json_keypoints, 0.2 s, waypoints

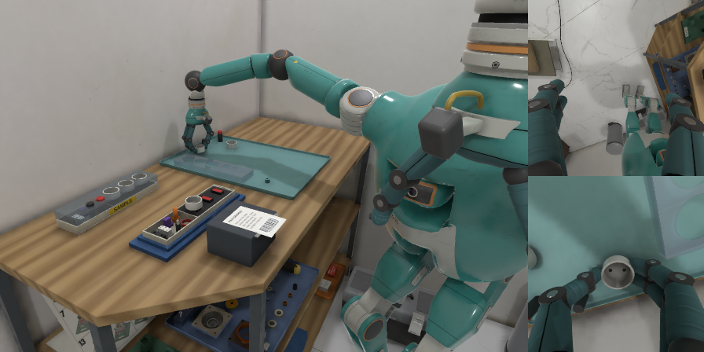R 358 -734 33, 0 -1 -100, 98 21 -1, 33, tips 0 -25 145, 12 25 146, -12 25 147. L 522 263 288, 0 0 -100, 0 -100 0, 126, tips 0 75 145, 12 -74 147, -12 -74 147. Base. Camera 783 371 462, -49 -76 -42, -85 53 3
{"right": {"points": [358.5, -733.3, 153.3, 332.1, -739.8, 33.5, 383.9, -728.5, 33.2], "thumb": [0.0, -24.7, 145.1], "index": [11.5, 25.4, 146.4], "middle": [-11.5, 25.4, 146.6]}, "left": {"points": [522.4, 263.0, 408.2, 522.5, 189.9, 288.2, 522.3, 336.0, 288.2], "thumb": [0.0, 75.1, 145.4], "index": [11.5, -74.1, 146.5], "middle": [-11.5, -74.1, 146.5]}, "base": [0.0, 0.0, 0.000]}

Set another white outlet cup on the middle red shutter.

{"right": {"points": [364.9, -715.8, 174.2, 345.5, -720.7, 54.3, 383.4, -712.5, 54.1], "thumb": [0.0, -12.5, 141.1], "index": [11.5, 14.7, 143.5], "middle": [-11.5, 13.7, 143.6]}, "left": {"points": [522.2, 263.2, 408.2, 522.3, 190.1, 288.3, 522.2, 336.2, 288.2]}, "base": [-0.1, 0.2, 0.000]}
